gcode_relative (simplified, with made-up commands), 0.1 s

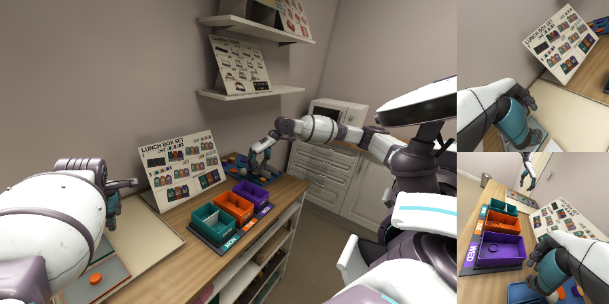R 671 -258 137, 1 1 -100, 53 85 1, 17, tips 21 39 153, 34 76 154, 9 77 154. L 755 410 157, 0 0 -100, -92 39 0, 44, tips 22 -26 153, 34 -90 155, 9 -90 154. Base. Camera 178 552 628, 60 -69 -41, -73 -68 7

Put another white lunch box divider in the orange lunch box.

T1 G91 G1 X3.8 Y-28.8 Z-2.5 A0.0 B-0.2 C4.5 S16.7
T2 G91 G1 X0.0 Y0.0 Z0.0 A0.0 B0.0 C0.0 S44.1
